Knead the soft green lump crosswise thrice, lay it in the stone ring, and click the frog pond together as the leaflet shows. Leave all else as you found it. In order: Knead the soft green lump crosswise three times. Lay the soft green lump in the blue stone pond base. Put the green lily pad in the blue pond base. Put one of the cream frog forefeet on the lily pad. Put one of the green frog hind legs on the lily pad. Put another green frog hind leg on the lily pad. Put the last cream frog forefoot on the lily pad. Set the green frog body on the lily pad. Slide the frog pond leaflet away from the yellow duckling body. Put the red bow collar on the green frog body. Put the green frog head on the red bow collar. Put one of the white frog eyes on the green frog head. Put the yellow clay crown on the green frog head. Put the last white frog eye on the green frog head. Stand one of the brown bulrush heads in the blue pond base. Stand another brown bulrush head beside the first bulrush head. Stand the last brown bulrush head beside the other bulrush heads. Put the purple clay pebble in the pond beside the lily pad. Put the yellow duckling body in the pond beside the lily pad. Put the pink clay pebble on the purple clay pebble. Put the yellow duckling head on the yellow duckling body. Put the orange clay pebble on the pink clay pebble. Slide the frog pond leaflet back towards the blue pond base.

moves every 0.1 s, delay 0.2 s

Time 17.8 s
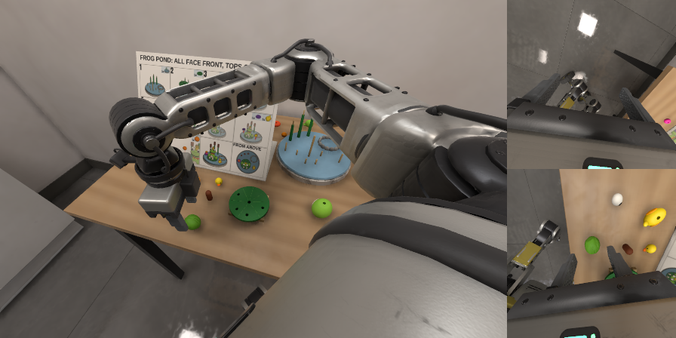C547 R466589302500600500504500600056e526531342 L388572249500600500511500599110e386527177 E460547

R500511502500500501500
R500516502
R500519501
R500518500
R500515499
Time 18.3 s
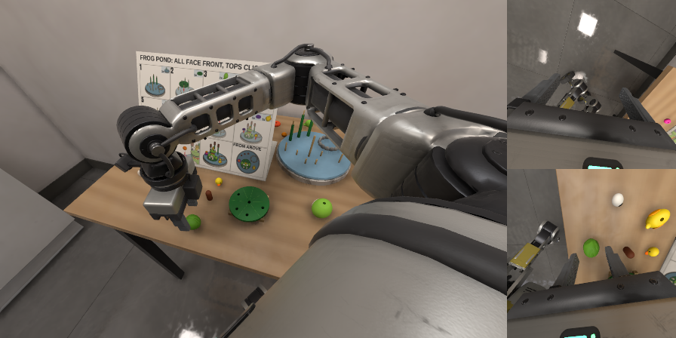C547 R466594303500600500504500600049e526535342 L388572249500600500511500599110e386527177 E460547

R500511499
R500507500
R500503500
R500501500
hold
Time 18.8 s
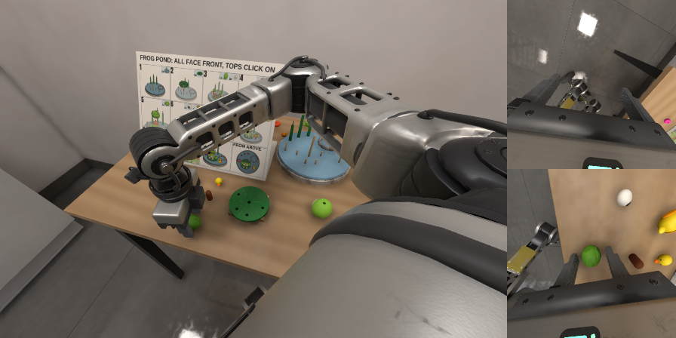C547 R466601303500600500504500600049e526537342 L388572249500600500511500599110e386527177 E460547

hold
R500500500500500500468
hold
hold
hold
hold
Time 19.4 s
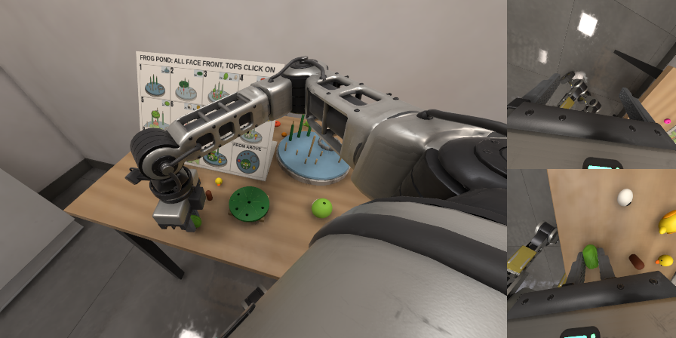C547 R466601303500600500504500600020e526537342 L388572249500600500511500599110e386527177 E460547

hold
R500500500500500500538
hold
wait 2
R500500500500507500500
R500500500500518500500
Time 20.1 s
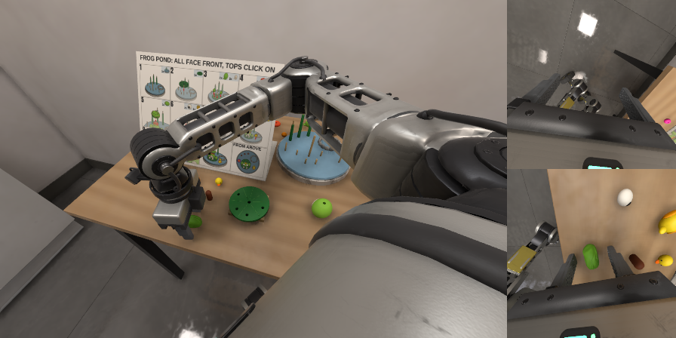C547 R466601303500600500504500600057e526537342 L388572249500600500511500599110e386527177 E460547

R500500500500529500500
R500500500500536500500
R500500500500540500500e500500500
R500500500500541500500
R500500500500541500500
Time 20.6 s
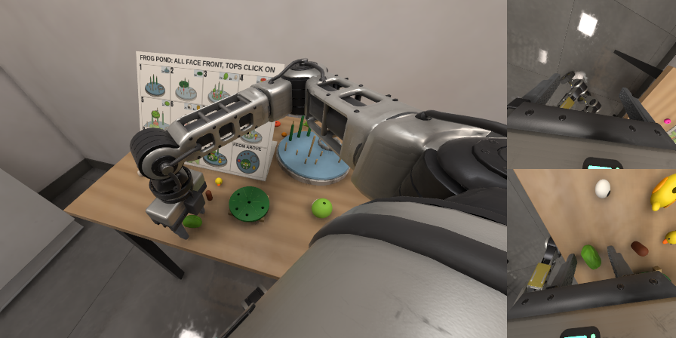C547 R466601303500600500549500587057e526538342 L388572249500600500511500599110e386526177 E460547

R500501500500541500500
R500500500500539500500
R500500500500537500500
R500500500500532500500
R500500500500526500500
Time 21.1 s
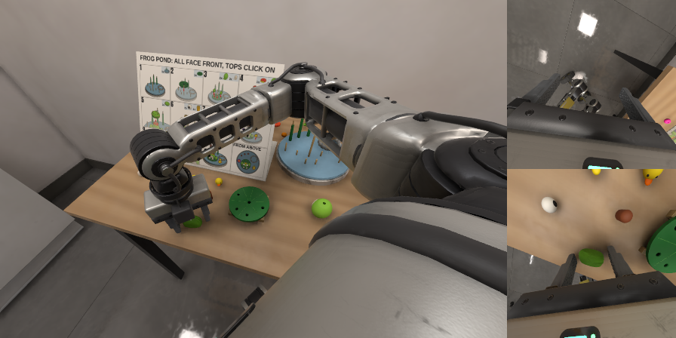C547 R466601303500600500596500529057e526541342 L388572249500600500511500599110e386527177 E460547

R500500500500517500500
R500500500500507500500
R500500500500502500460
hold
hold
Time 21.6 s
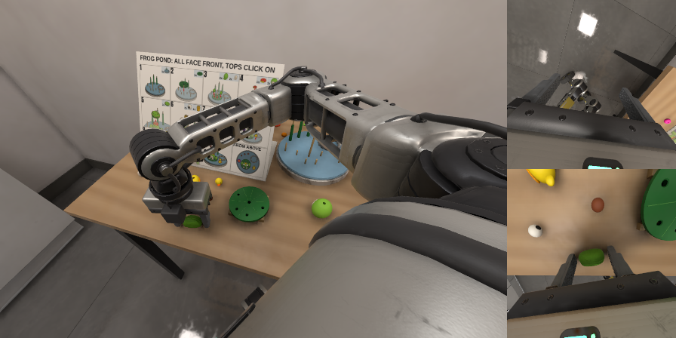C547 R466601303500600501600500496057e526541342 L388572249500600500511500599110e386527177 E460547

hold
hold
hold
hold
hold
hold
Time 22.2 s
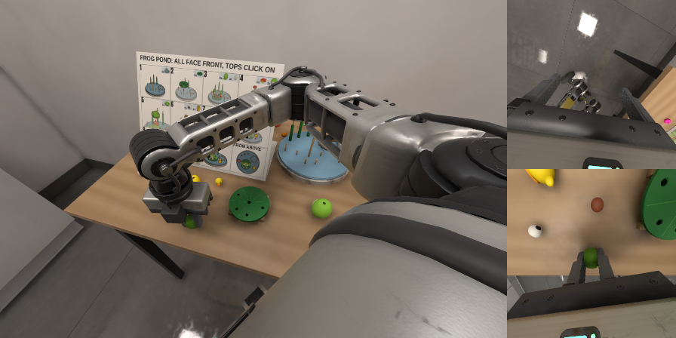C547 R466601303500600501600500495020e526541342 L388572249500600500511500599110e386527177 E460547

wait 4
R500500500500500500535
hold
hold
hold
R500500500500493500500
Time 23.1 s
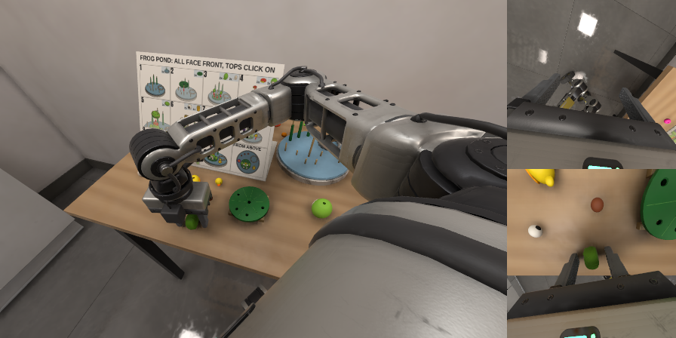C547 R466601303500600501600500495054e526541342 L388572249500600500511500599110e386527177 E460547

R500500500500482500500
R500500500500471500500
R500500500500464500500
R500500500500460500500
R500500500500459500500
